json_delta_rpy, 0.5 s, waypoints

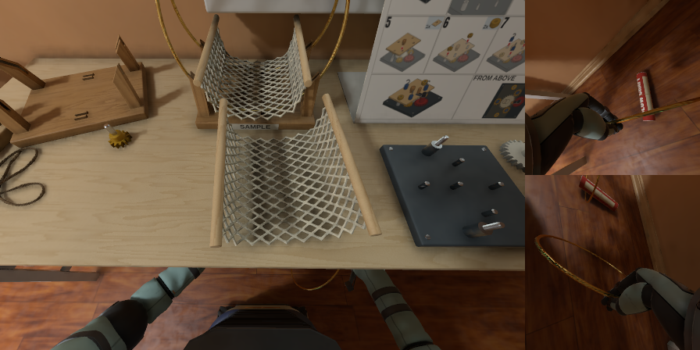R 376 -324 237, -31 -32 -89, 78 44 -43, 0, tips 12 44 101, 18 39 104, 4 40 105. L 459 135 288, -42 2 -91, -86 -32 39, 0, tips 9 -42 102, 17 -40 104, 3 -44 106. Base. Head 0 32. Camera 324 -1 1064, 49 0 -87, 0 -100 0

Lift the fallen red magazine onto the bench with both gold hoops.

{"right": {"position": {"x": 0.1, "y": -0.1, "z": 0.2}, "rotation": {"roll": 0.0, "pitch": -0.1, "yaw": 0.0}, "thumb": {"thumb_x": -6.0, "thumb_y": 13.0, "thumb_z": -8.0}, "index": {"index_x": -2.2, "index_y": -13.5, "index_z": -7.3}, "middle": {"middle_x": -0.2, "middle_y": -8.7, "middle_z": -5.0}}, "left": {"position": {"x": -8.2, "y": 58.4, "z": 0.6}, "rotation": {"roll": 0.1, "pitch": 0.0, "yaw": 0.0}, "thumb": {"thumb_x": -0.8, "thumb_y": -10.1, "thumb_z": -4.9}, "index": {"index_x": -0.3, "index_y": 6.2, "index_z": -2.4}, "middle": {"middle_x": 0.9, "middle_y": 6.9, "middle_z": -3.5}}, "base": {"forward": -1.4, "left": -34.5, "turn_left": -2.8}, "head": {"pan": 0.1, "tilt": 0.1}}
